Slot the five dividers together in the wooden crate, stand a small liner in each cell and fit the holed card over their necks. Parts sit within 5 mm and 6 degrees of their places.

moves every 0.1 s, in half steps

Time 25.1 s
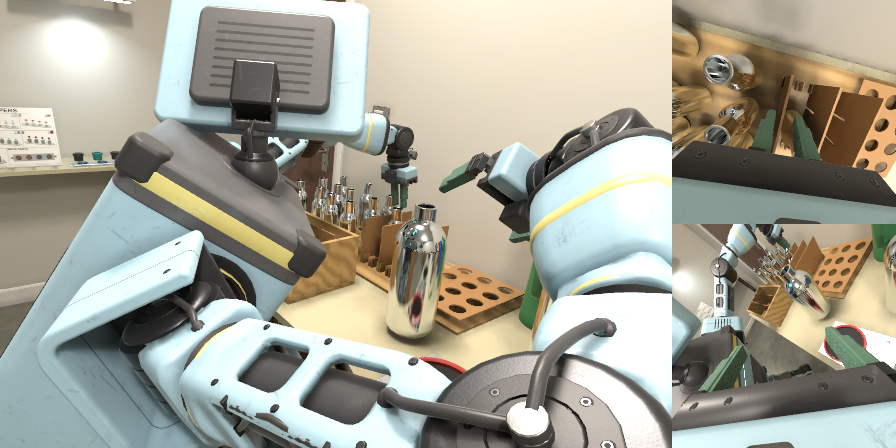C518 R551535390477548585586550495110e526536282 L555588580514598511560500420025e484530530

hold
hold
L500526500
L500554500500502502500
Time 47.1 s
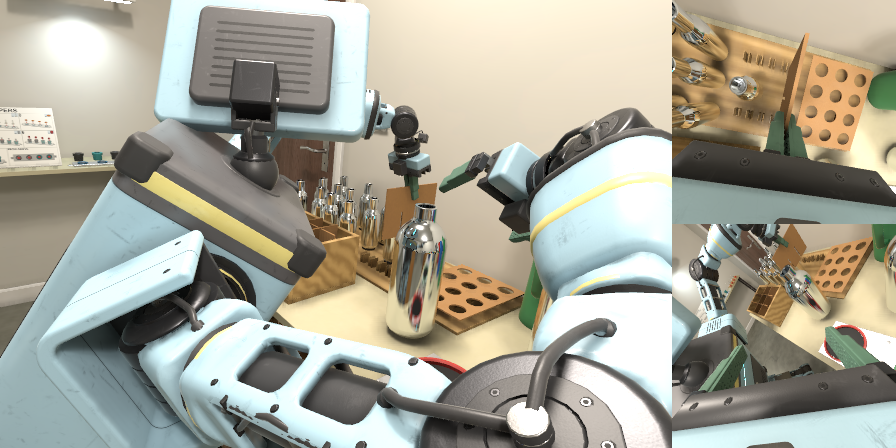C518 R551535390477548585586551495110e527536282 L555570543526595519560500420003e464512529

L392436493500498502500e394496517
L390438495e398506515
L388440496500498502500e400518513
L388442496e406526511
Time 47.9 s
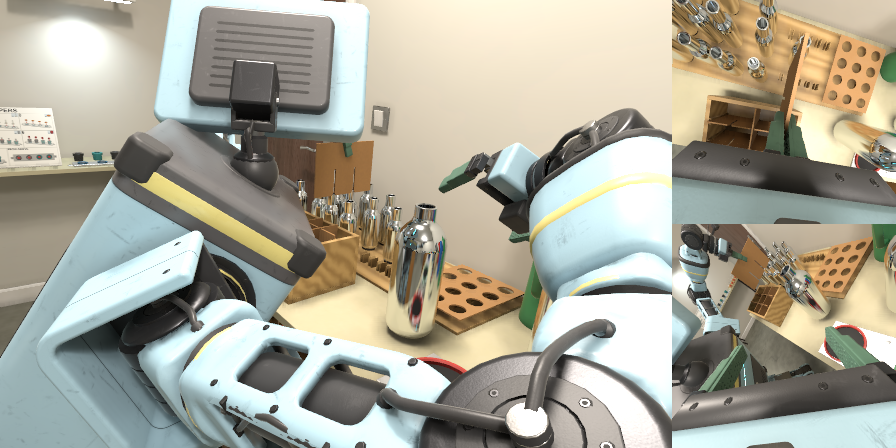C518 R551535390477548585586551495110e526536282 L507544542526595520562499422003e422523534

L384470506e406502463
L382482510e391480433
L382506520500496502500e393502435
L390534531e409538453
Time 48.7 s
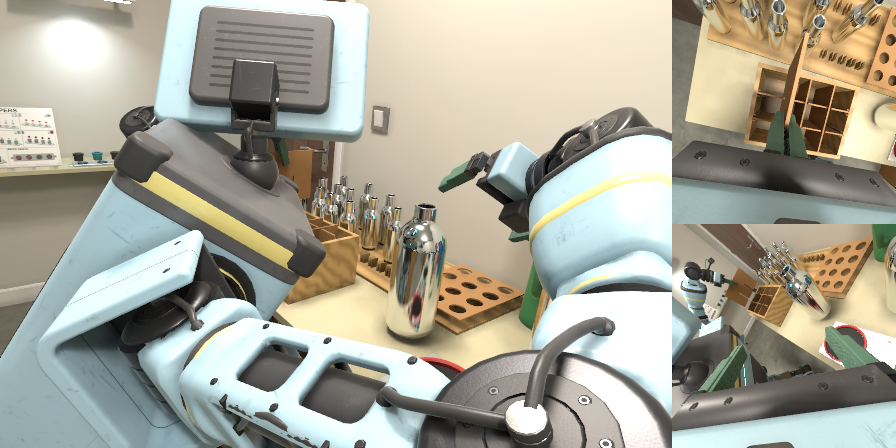C518 R551535390477548585586551495110e526536282 L467558550525595520564500423003e386537517

L498546500e492520498
L502520500
L500506500
hold
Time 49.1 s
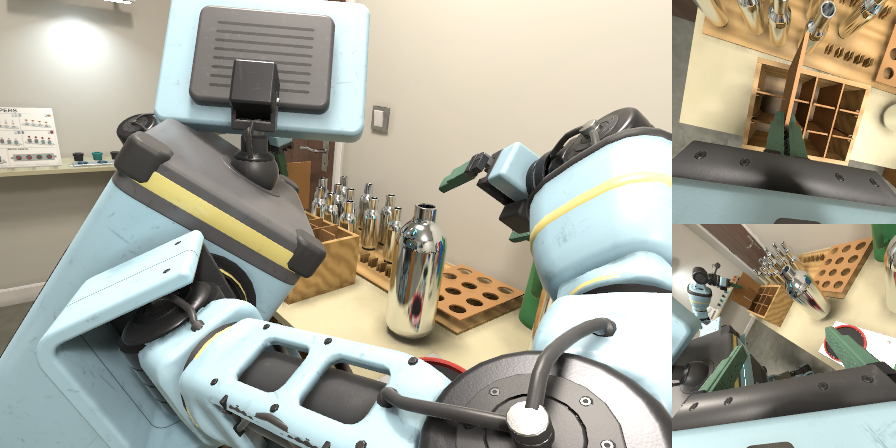C518 R551535390477548585586551495110e526536282 L467564549524595520564500423003e385540516

hold
L504506500
L506516498
L504524498
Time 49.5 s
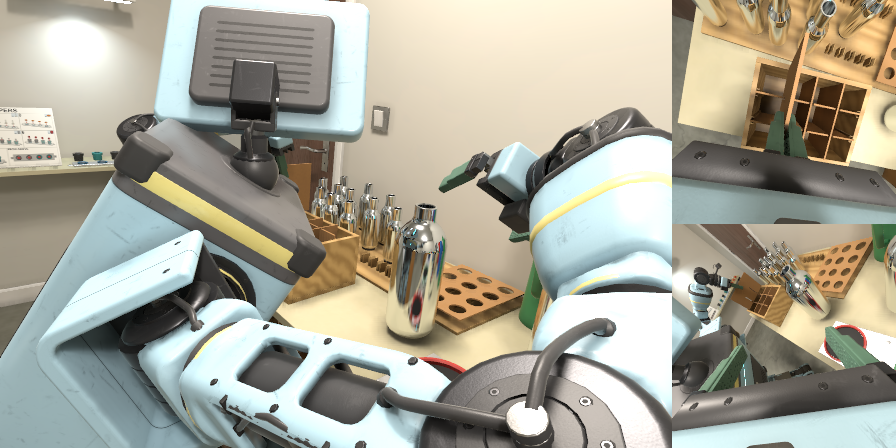C518 R551535390477548585586551495110e526536282 L467566549524595520564500423003e385540517

L502530500
L500544502
L500560500
L500580500502500500500
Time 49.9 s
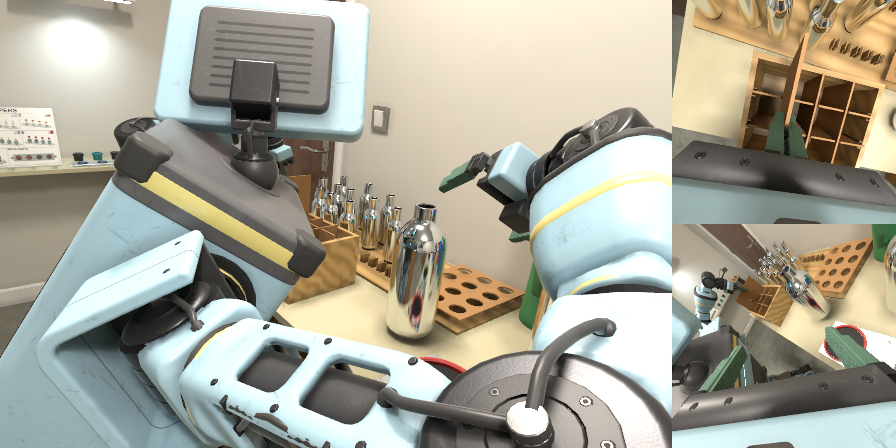C518 R551535390477548585586551495110e527536282 L468576549524595520564500423003e383542515

L500594500e488520492
L500600502e492522496
L500596502e496518498
L500570500
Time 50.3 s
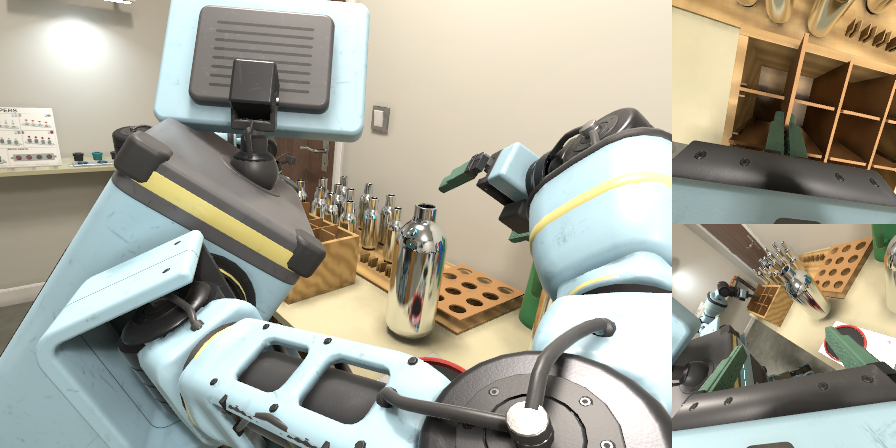C518 R551535390477548585586551495110e526536282 L467595549524595521564500423003e381546514

L500538500
L500516500
hold
hold
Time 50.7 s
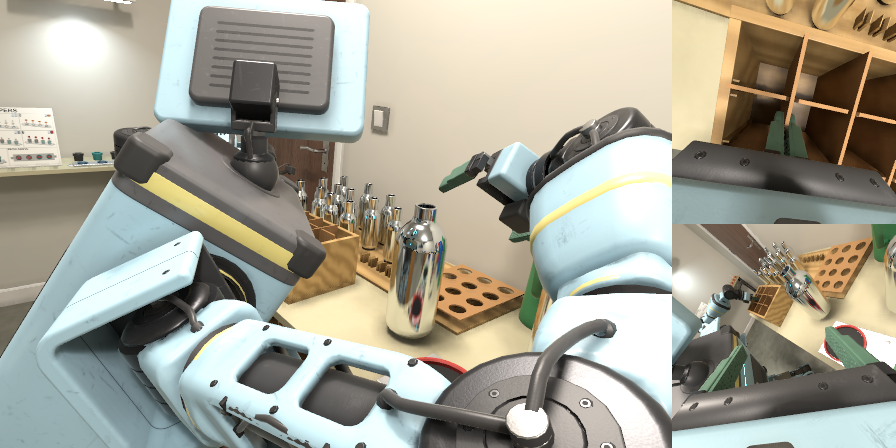C518 R551535390477548585586550495110e527536282 L467602549524595521564501423003e381547514

L500504500500500500521
hold
hold
hold
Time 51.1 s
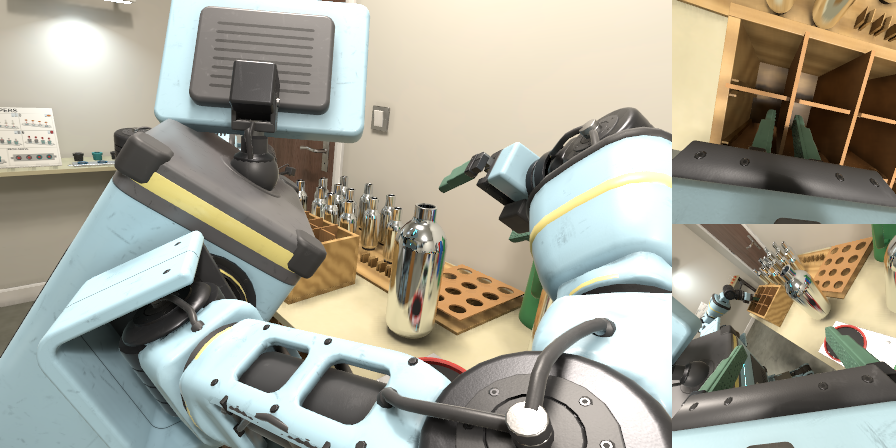C518 R551535390477548585586551495110e527536282 L467603549524595521564501423024e381547514

L500492500
L500462500
L498428500e502494500
L498398498e504488502
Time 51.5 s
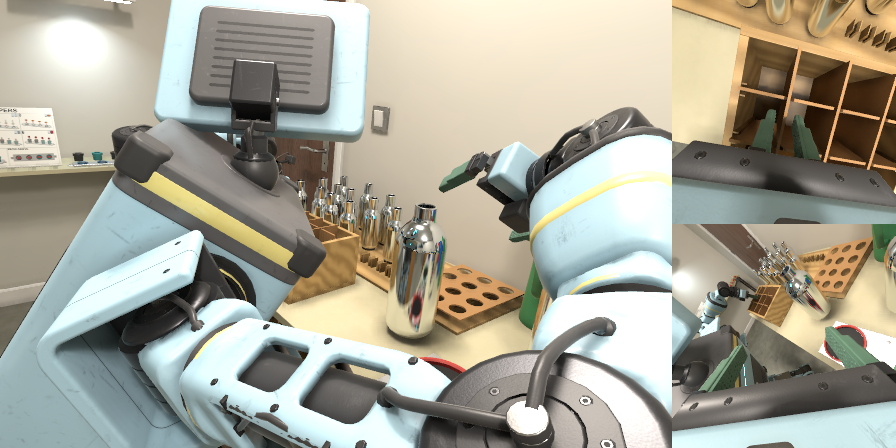C518 R551535390477548585586551495110e527536282 L467595549524595521564501423024e381546514

L500382500498500500503e510480508
L500376498e518476514
L500376498500500500507e524472518
L502376500e532466522
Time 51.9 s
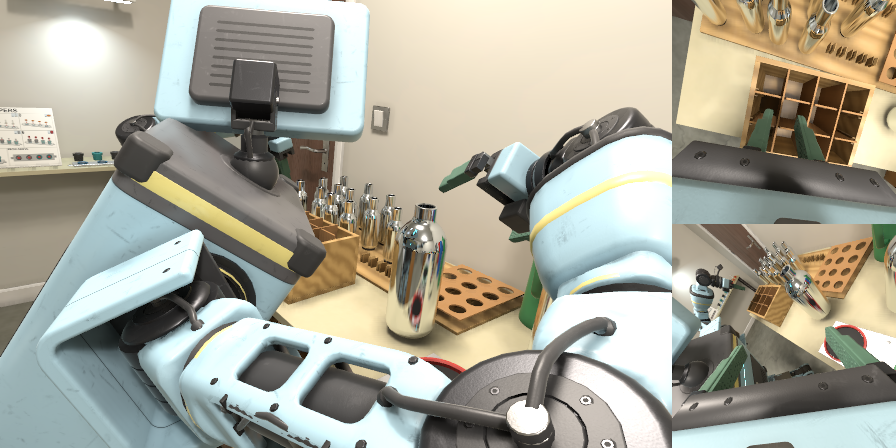C518 R551535390477548585586551495110e527536282 L467568549524595521564501423031e384541516

L510378502500500500503
L536390504498502500500
L566406509498502502503
L592438515498504502500
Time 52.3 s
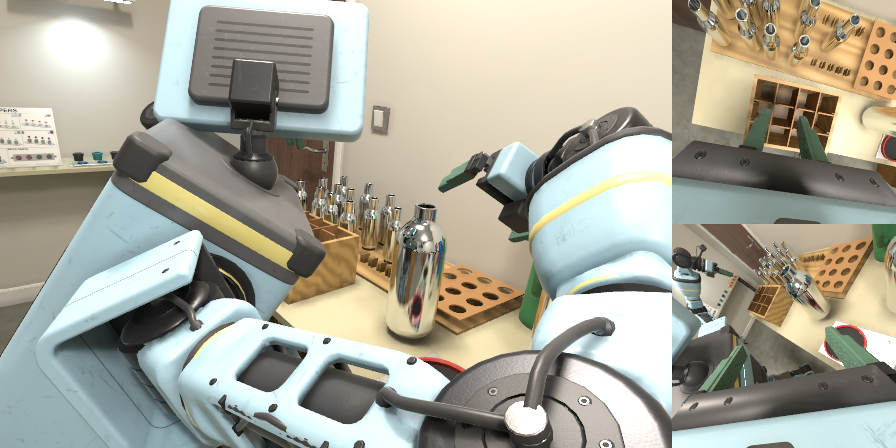C518 R551535390477548585586550495110e526536282 L477541551524595520563501422037e397530524

L606470517498506502504
L610498519498506502500e595480543
L608516521498506500500
L608530521498506500503
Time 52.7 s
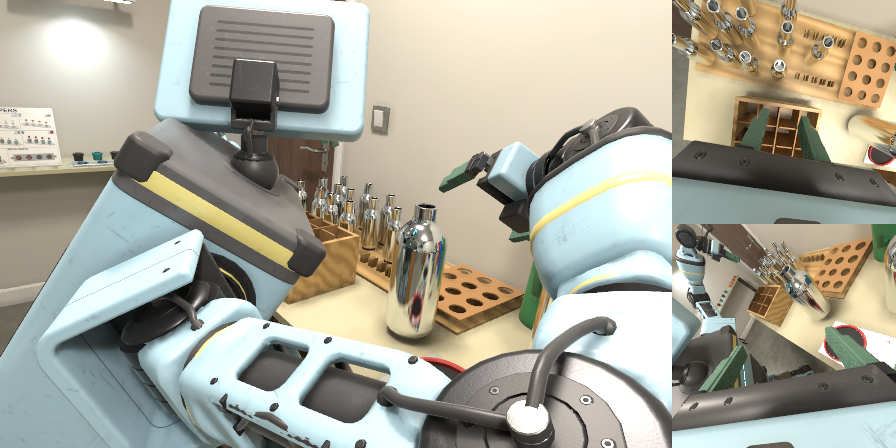C518 R551535390477548585586550495110e526535282 L500541555523596517559500419044e418524533

L608542521500508502500e576460503
L610552523500508502504e580456495
L610558523498508500500e588470499
L610566524498510500500
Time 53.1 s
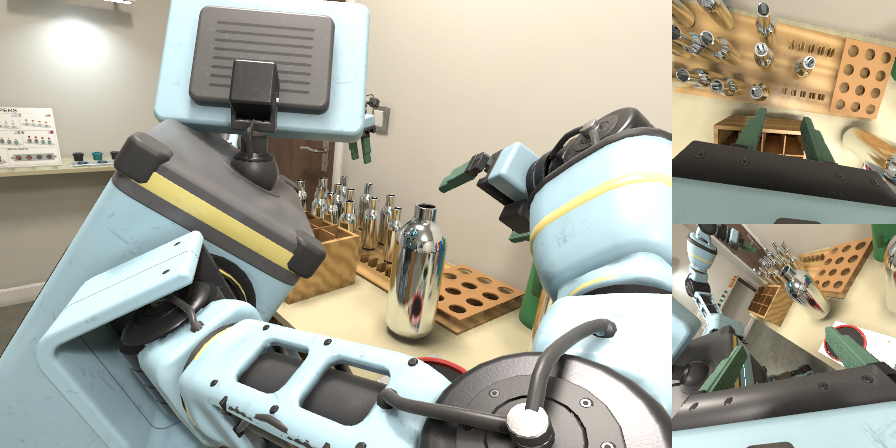C518 R551535390477548585586550495110e526536282 L524553559522597514554500416048e436516533

L606572525498510502500
L602574525498510502500
L600576523498510502500
L588574521500508500500
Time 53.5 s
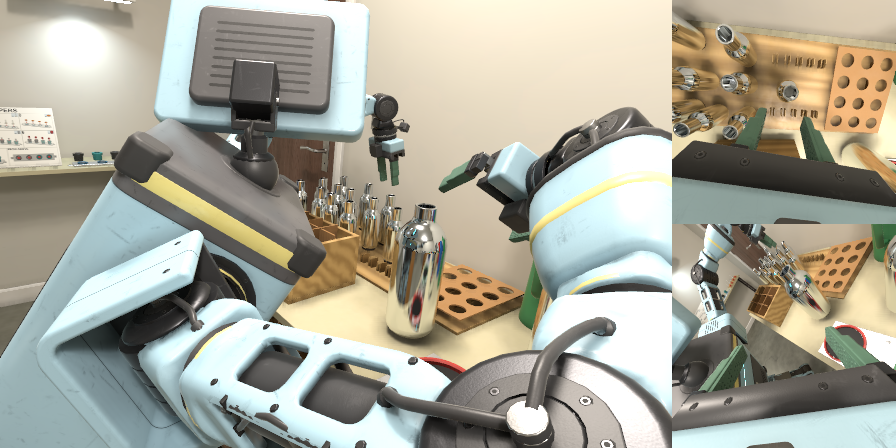C518 R551535390477548585586550495110e527536282 L543566563520597511548500412048e459516533

L564570517500504500500
L538554511
L516526506
L502506502
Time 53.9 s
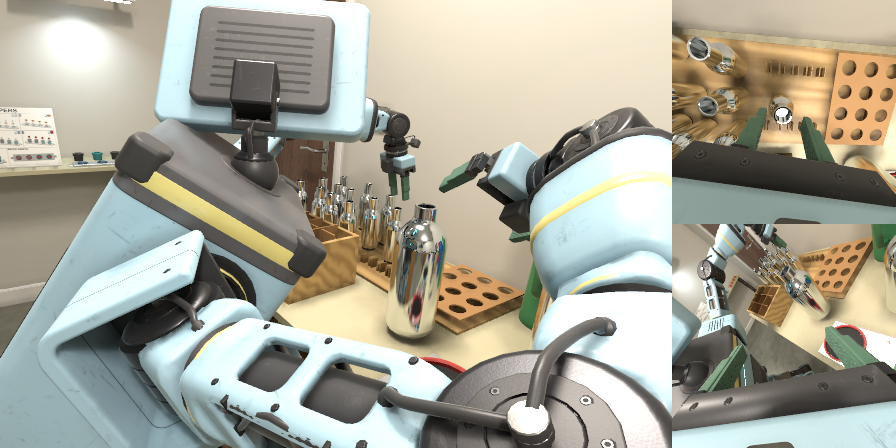C518 R551535390477548585586550495110e526536282 L553577566520598510546500411048e469520532

hold
hold
hold
L502530500500502500500
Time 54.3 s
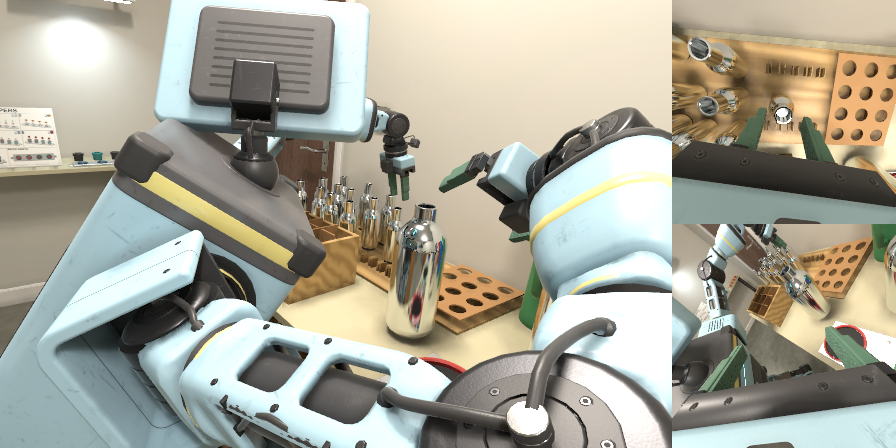C518 R551535390477548585586551495110e526536282 L552578566520597510546500411048e469520532

L502558500
L500568500
L500558500
L500540500
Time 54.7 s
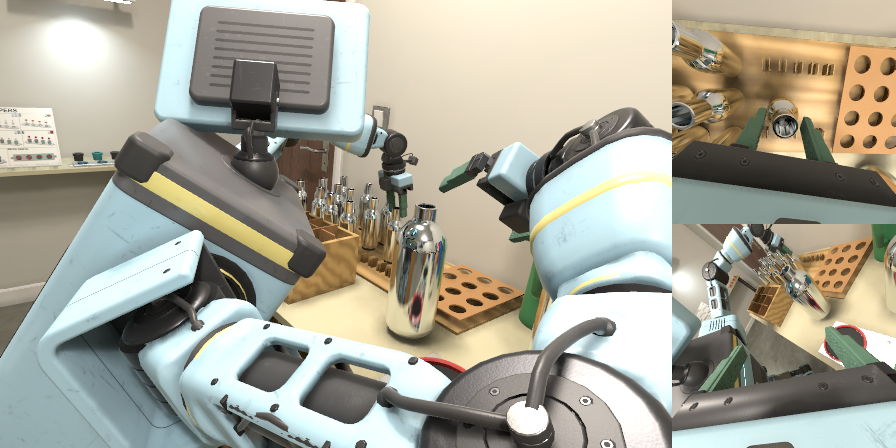C518 R551535390477548585586551495110e527536282 L552592566520597510545500411048e469525534

L500518500500500500472
L500506500
hold
hold
L500496500
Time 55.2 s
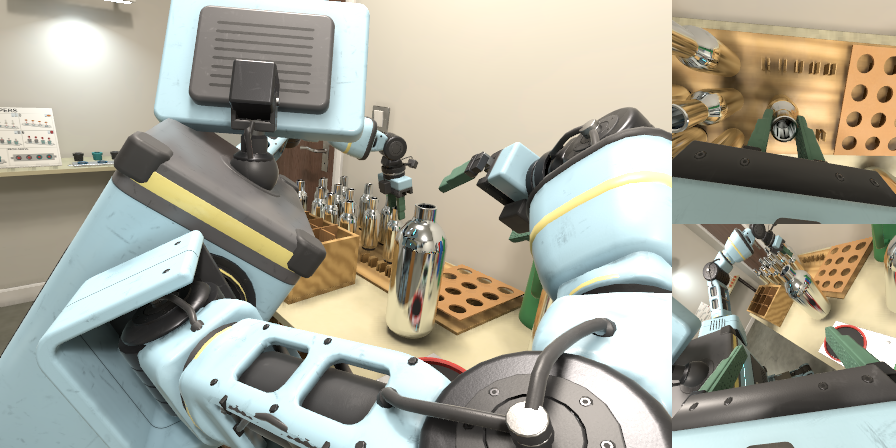C518 R551535390477548585586551495110e526536282 L552593566520597510545500411031e470526535

L498470498
L494436492
L480410476500494500500e472456486
L465400462500486500500
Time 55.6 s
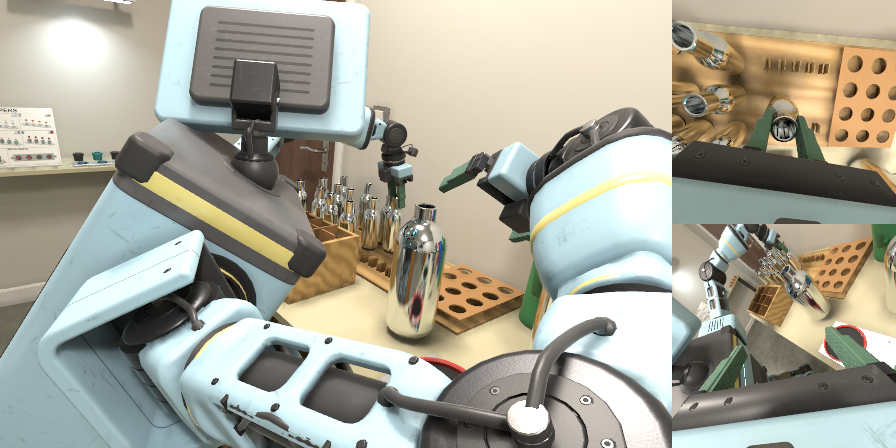C518 R551535390477548585586551495110e527536282 L551581563520597510547500412031e466521533

L451402447500482500500
L439414437500480500500
L431422431500478502500
L425426429498478502500
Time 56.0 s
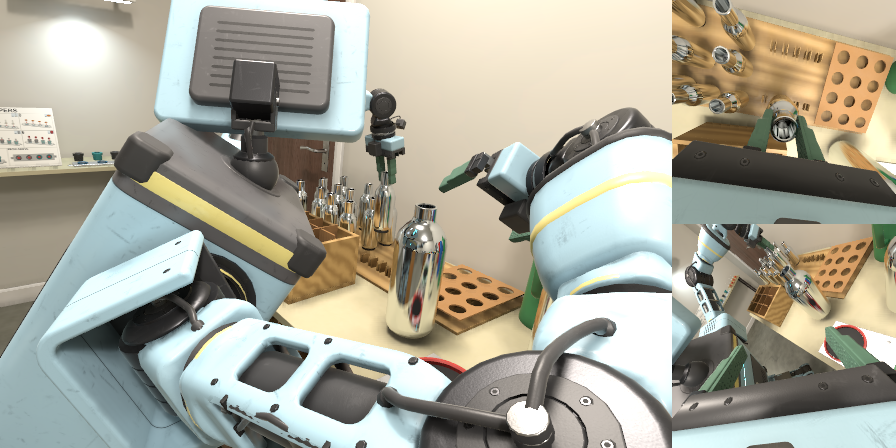C518 R551535390477548585586551495110e527536282 L538562550519597514560500420031e452511530

L419434429498480502500e422470479
L413446429500482500500e418476477
L405464431500482502500
L403484435500482502500
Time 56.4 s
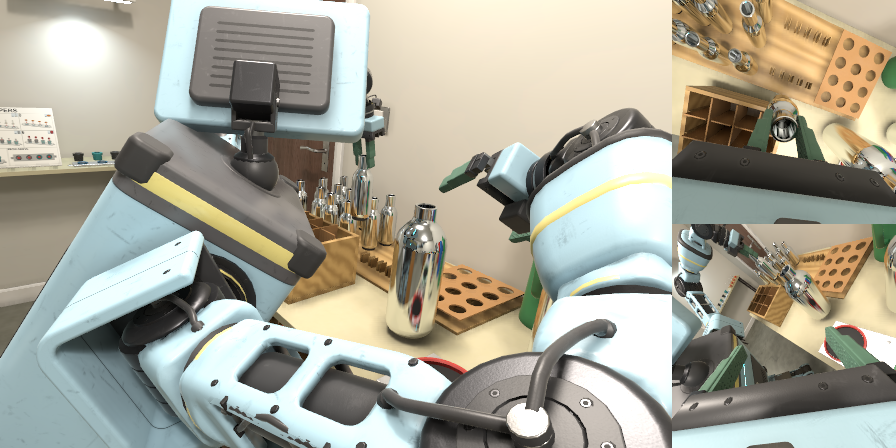C518 R551535390477548585586551495110e527536282 L519550535516597516571500429031e434506526

L423510451498488502500
L450528469498494502500
L474524486
L490512494
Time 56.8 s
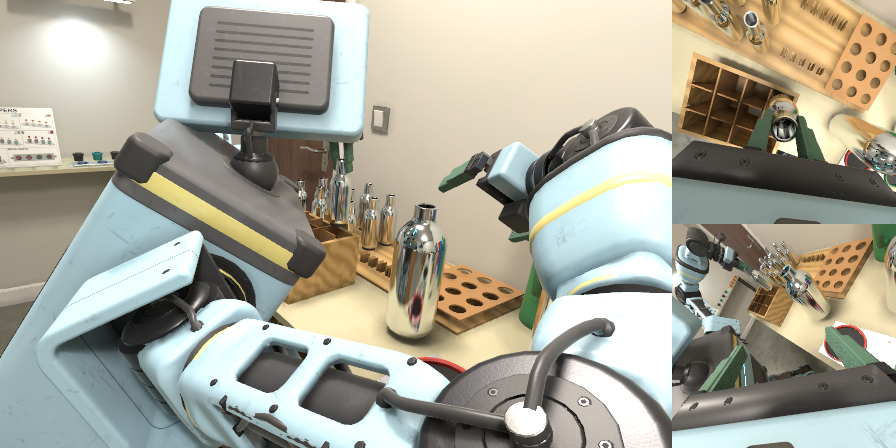C518 R551535390477548585586551495110e527536282 L507553528515597517575500433031e423510526

L496504498500500500500
hold
hold
hold
L504502502
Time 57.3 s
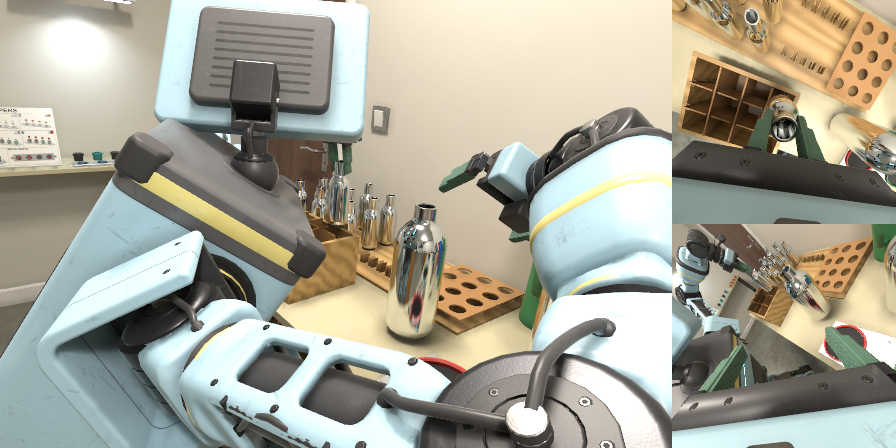C518 R551535390477548585586551495110e527536282 L507554527515597517575500434031e422511526

L508510504
L508528504
L504550502
L500578502
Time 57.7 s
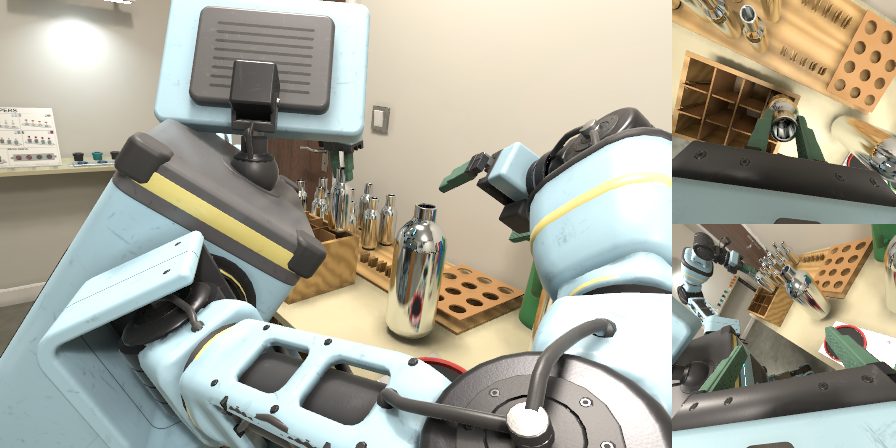C518 R551535390477548585586551495110e527536282 L508558528515597517575500434031e423513528

L500602500e502528520
L502610500e506526520
L502604500e512528520
L500580500e512524516
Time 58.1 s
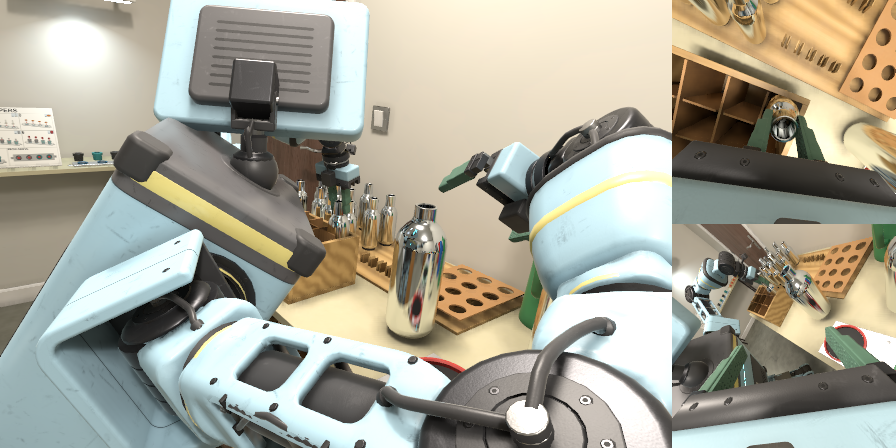C518 R551535390477548585586551495110e526536282 L508580528515597517575500433031e424519533

L500556500e510518512
L500534500
L500520500
L500508500
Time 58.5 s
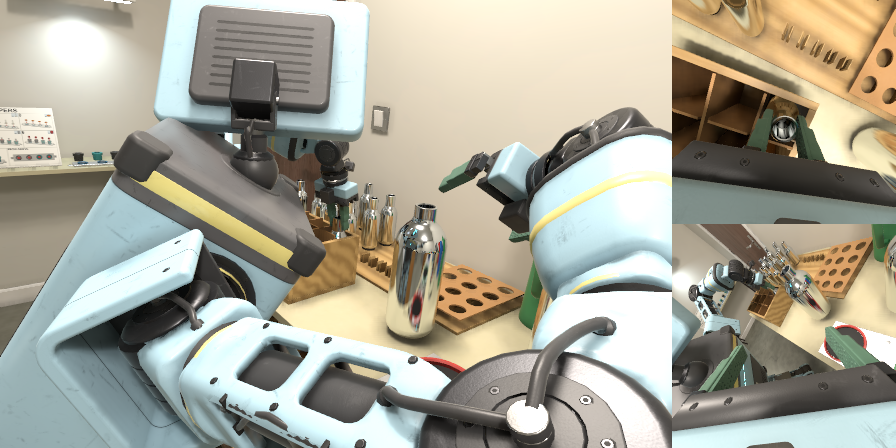C518 R551535390477548585586551495110e526536282 L508592528515597517575500433031e426522534

hold
hold
L500502500500500500517
hold
hold
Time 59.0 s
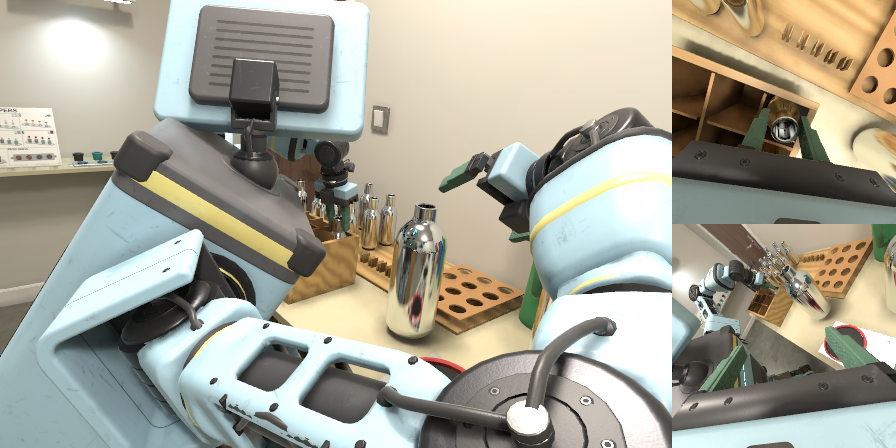C518 R551535390477548585586551495110e526536282 L508592528515597517575500433047e426522535

hold
L500488500
L500468500
L500446500
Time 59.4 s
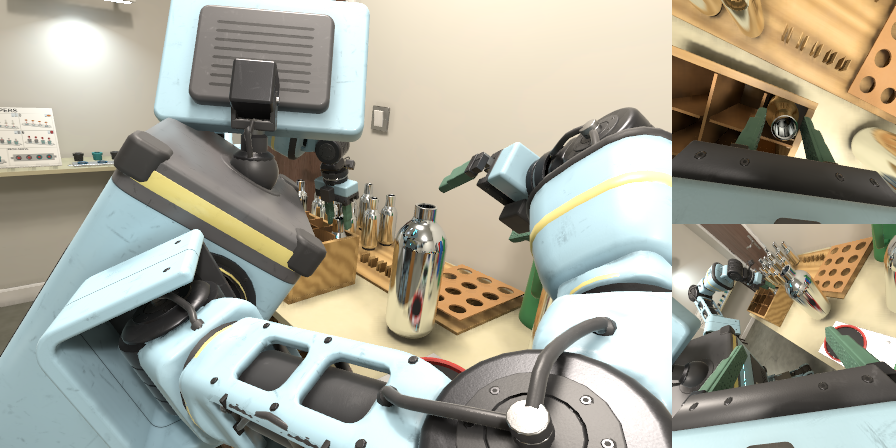C518 R551535390477548585586551495110e526536282 L508589528515597517575500433048e425521534

L498430500
L498428500
L500438500
L500460500
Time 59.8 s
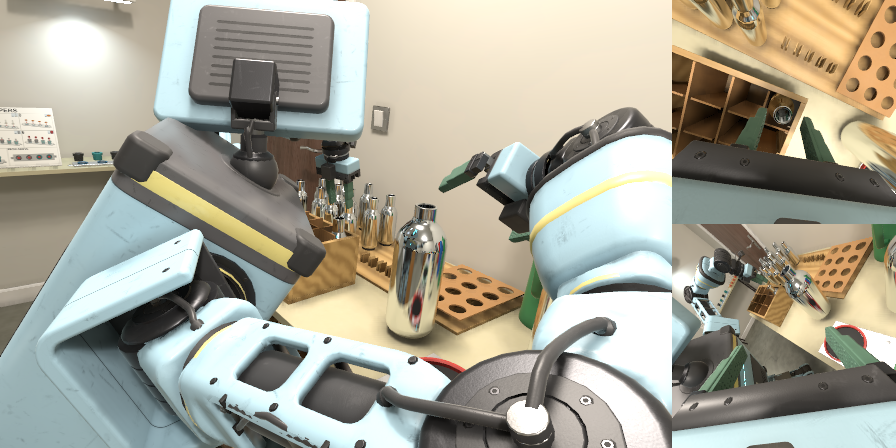C518 R551535390477548585586551495110e526536282 L508574528515597517575500433048e423517531

L500482500
hold
hold
hold
B499501499
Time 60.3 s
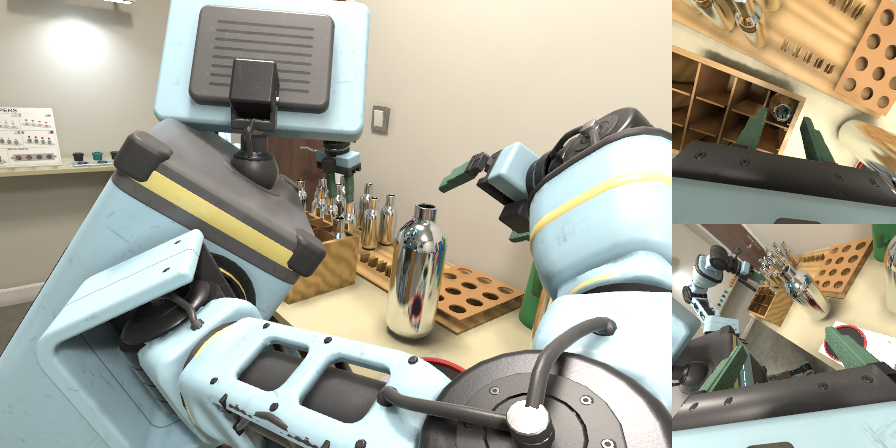C518 R551535390477548585586551495110e526536282 L508572528515597517575500433048e423516530

B496503497
B493505494
B489508490
B485512486
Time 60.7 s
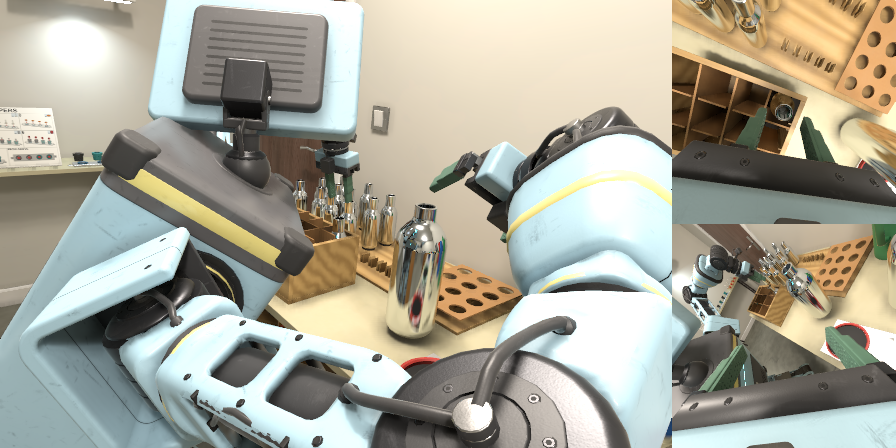C518 R547535389479548585586551493110e521536282 L507572528515597517573500432048e422516532

B481515482
B477518479
B474520477
B471522474
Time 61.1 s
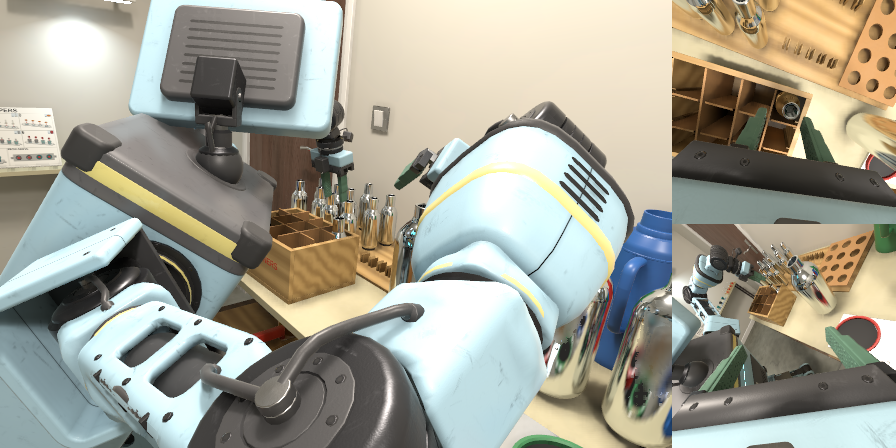C518 R535535388485548586585551487110e503536283 L504572530516597515568500427048e420516539

B468525470
B465528467
B462530465
B460531464
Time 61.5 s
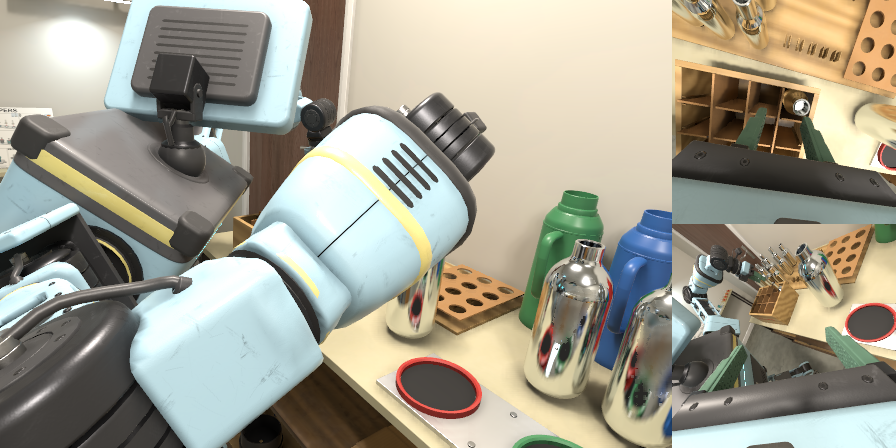C518 R518535388492548587584551480110e474536286 L500572531518597514562500421048e417516549

B457534461
B456535459
B454537457
B453539456
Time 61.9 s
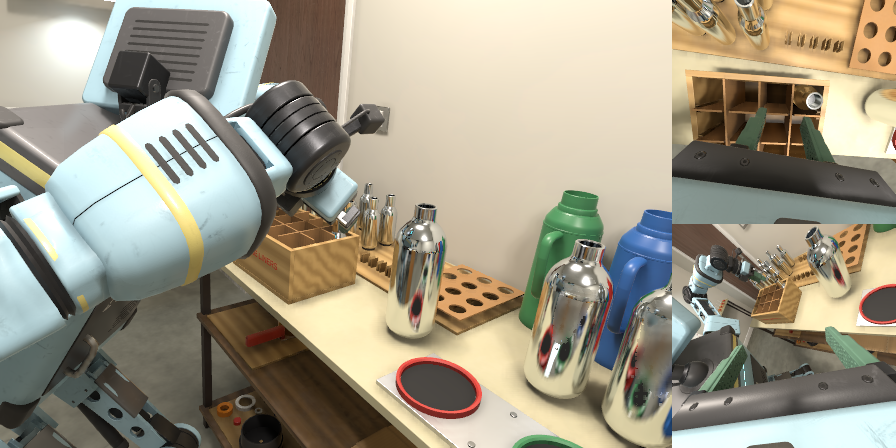C518 R494535390503548588581551469110e438536294 L494572535519597512551500414048e414516562

B451540454
B450540453
B449541453
B449541452
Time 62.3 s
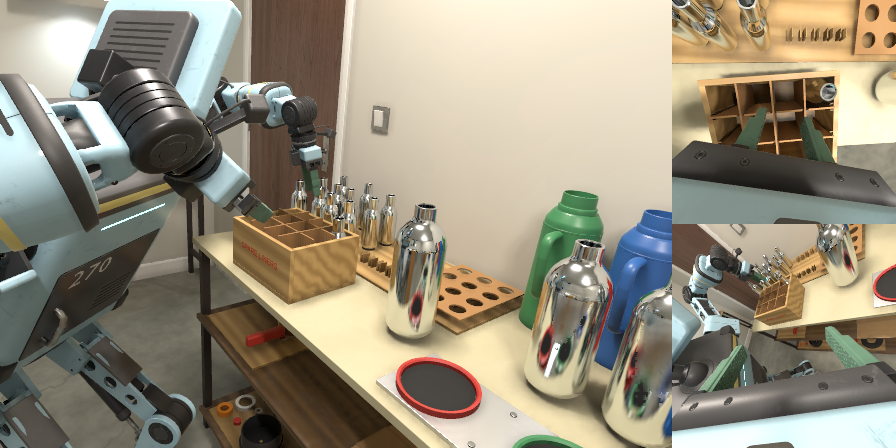C518 R465535397518548586575551457110e399536309 L488572540521597509537500407048e414516578

B449541452
B449541453
B449542453
B450541453
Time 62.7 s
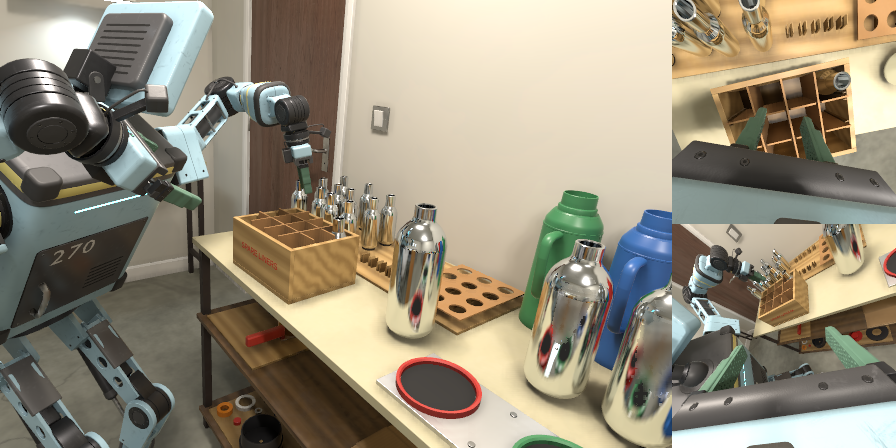C518 R439535407530548583568551446110e362536330 L483572545522597505523500403048e415516594

B451540454
B452538455
B454537457
B456535459
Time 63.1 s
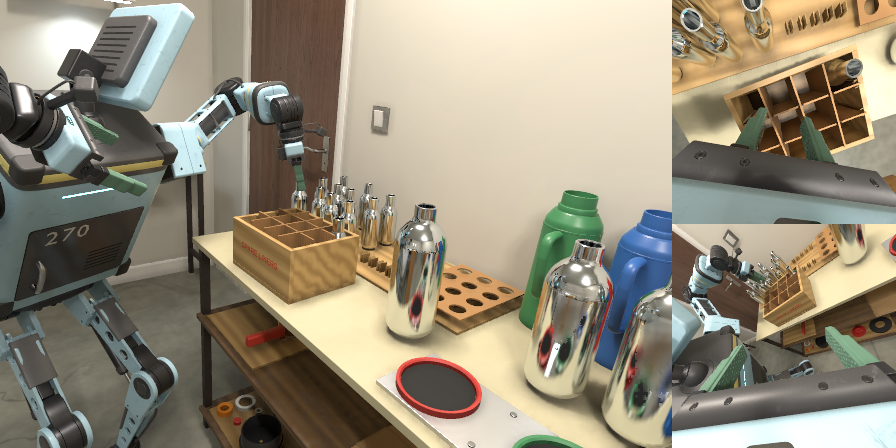C518 R417535420541548578560551438110e329536355 L480572551522597502509500400048e419516609

B457534461
B460532463
B462530465
B465528467
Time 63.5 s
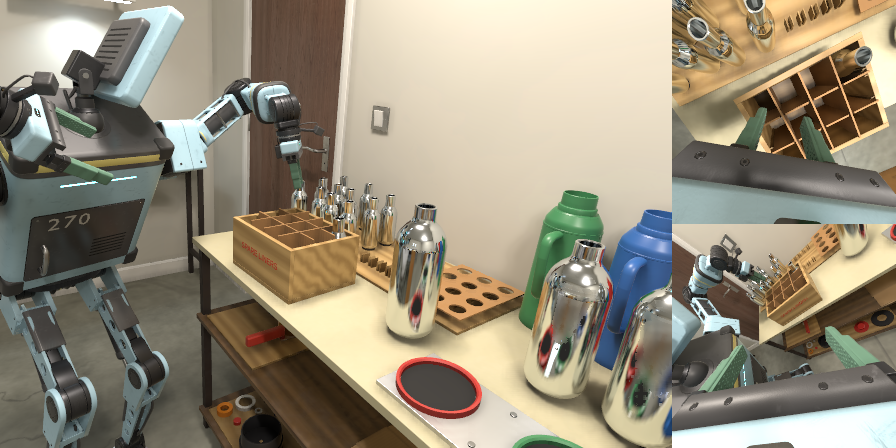C518 R401535433549548573552550431110e305536379 L477572556523597500498500400048e423516621

B468525470
B470523473
B474520476
B477517479
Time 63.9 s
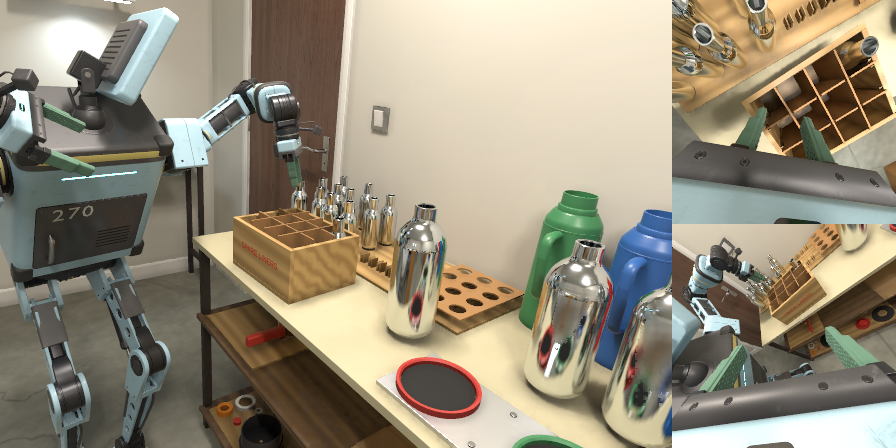C518 R390535444555548568546550427110e289536398 L476572560522597498490500400048e428516629

B481514483
B485512486
B489509490
B492506493
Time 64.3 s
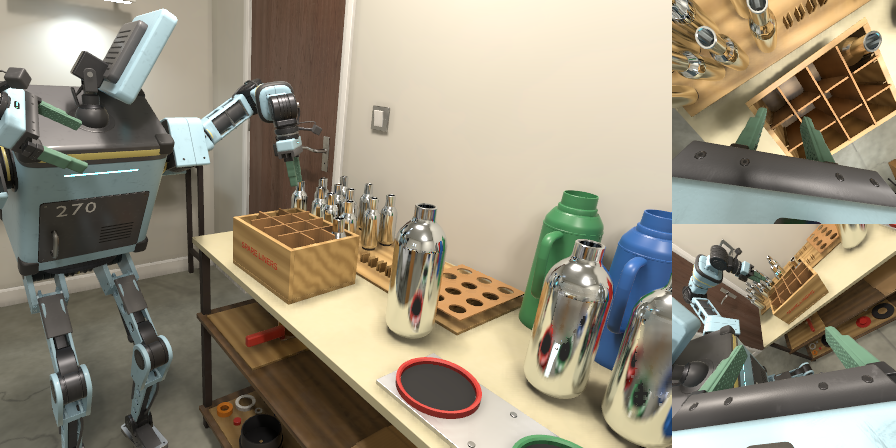C518 R385535449558548566544550425110e282536409 L475572562522597497486500401048e430516633

B496503496
hold
hold
hold
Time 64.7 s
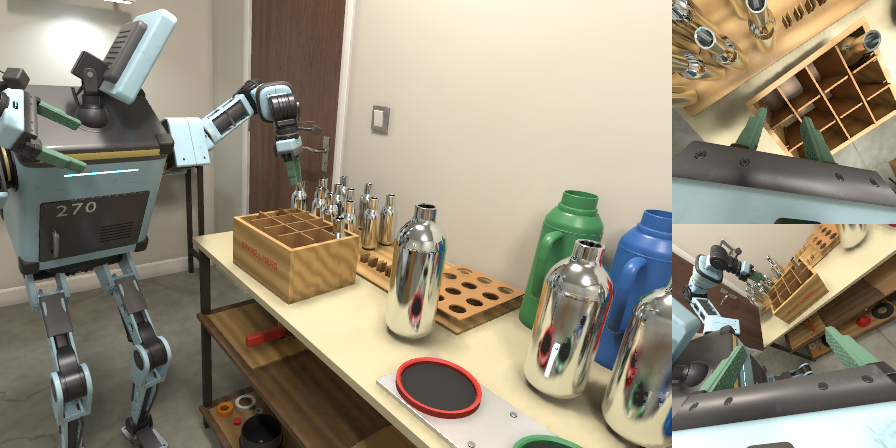C518 R384535449558548566543551425110e281536410 L475572562522597497486500401048e431516634

hold
hold
E490502
E465505
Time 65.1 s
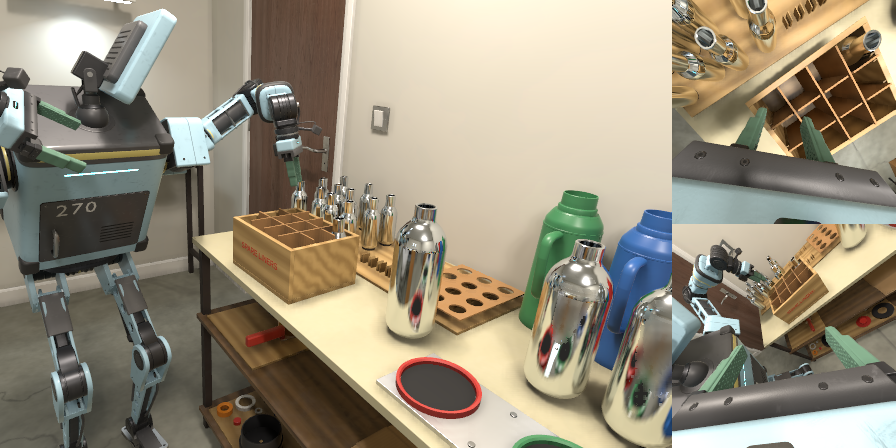C518 R384535449558548566543551425110e281536410 L475572562522597497486500401048e431516634

E432508
E404511
E393513
E402512
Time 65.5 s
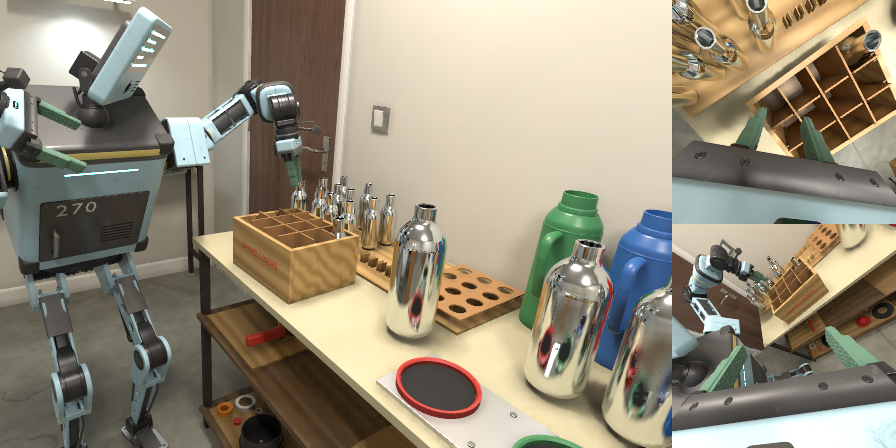C518 R384535449558548566543551425110e281536410 L475572562522597497486500401048e431516634

E430508
hold
hold
hold
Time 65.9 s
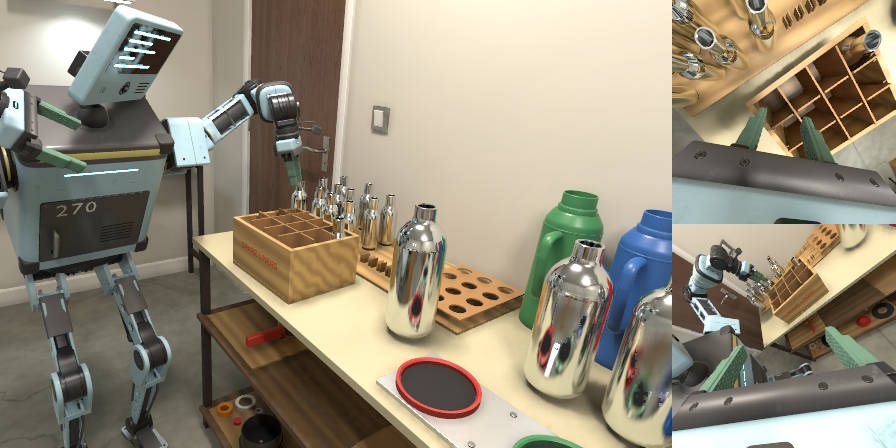C518 R384535449558548566543551425110e281536410 L475572562522597497486500401048e431516634

hold
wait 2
L504500502
L528500516500496498500
L558500534500492496500
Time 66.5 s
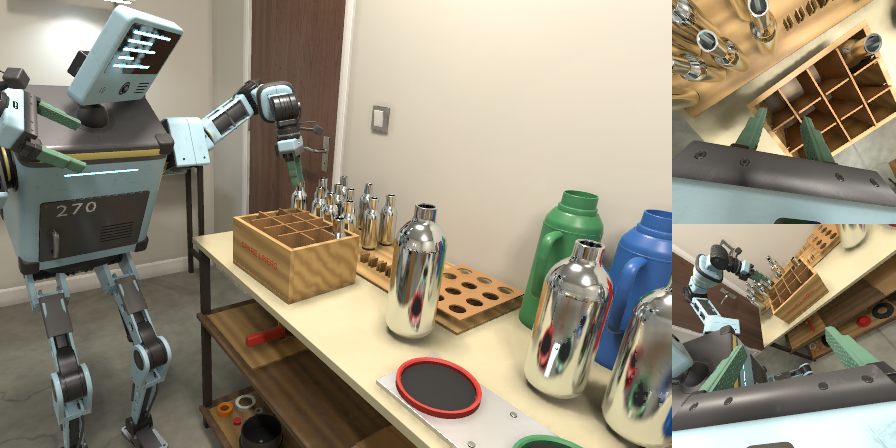C518 R384535449558548566543551425110e281536410 L476572562523597497486500401048e431517634

L588504548500488494500
L610508554500482490500
L624508546500478490500
L624508532500480490500
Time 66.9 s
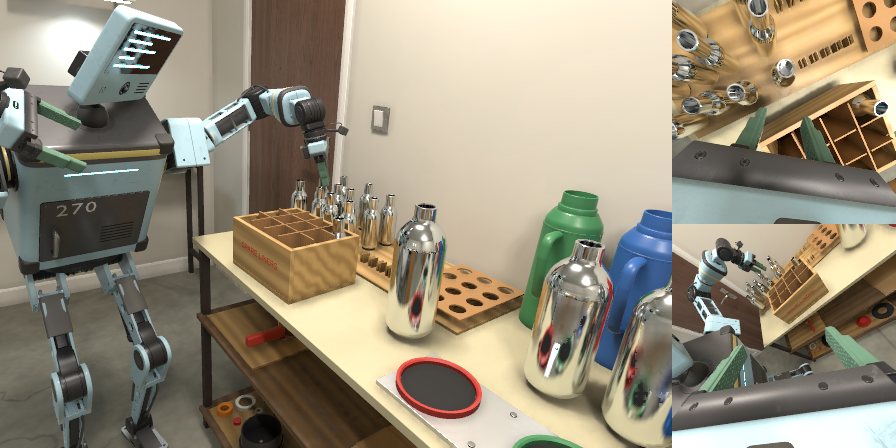C518 R384535449558548566543550425110e281536410 L501573574529596500499500400048e435521633

L600518516500484490500
L570528502500490492500
L536520498500494496500
hold
